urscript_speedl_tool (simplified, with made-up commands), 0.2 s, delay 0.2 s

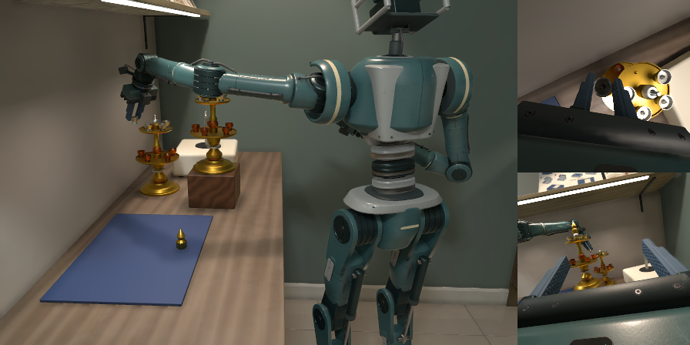R 232 271 1528, -91 -38 17, 18 -1 98, 110. L -431 279 1478, -38 87 33, 65 0 76, 28. Base. Camera 577, 0 31 95, 100 0 0

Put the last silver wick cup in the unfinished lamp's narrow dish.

right: speedl(in_tool([0.000, 0.000, 0.000, 0.00, 0.00, 0.00]), a=5)
right: rq_move(0)
left: speedl(in_tool([0.040, 0.144, 0.051, 0.00, 0.00, 0.00]), a=5)
left: rq_move(205)
set_base([0.000, 0.000, 0.00])
